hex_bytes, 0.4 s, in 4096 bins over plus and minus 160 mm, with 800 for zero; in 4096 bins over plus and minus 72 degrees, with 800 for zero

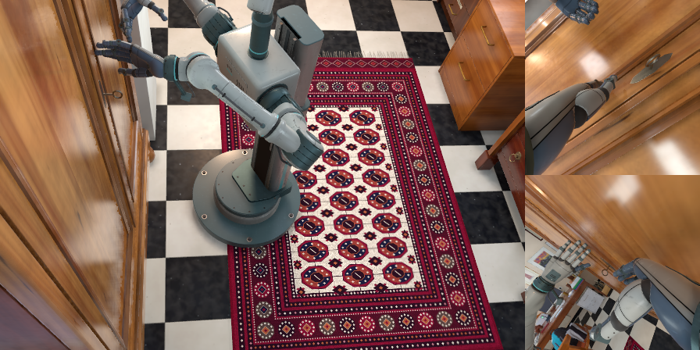R -228 1048 1096, 56 17 -81, -83 16 -53, 93, tips 15 -10 122, 21 103 119, 4 105 123, -13 105 119, -28 101 98. L -273 978 835, -83 7 -56, 56 0 -83, 22, tips 62 -98 78, 27 -138 95, 5 -132 114, -17 -130 104, -39 -108 93. Camera 2255, 9 86 51, 99 -10 0

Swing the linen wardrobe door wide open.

7FE7FD7F97FF8008000008008008008008008008008008008008008008008008008007F48087FE7FB800FFF86085383C7DB9D28E38039F38F981691489282289D867
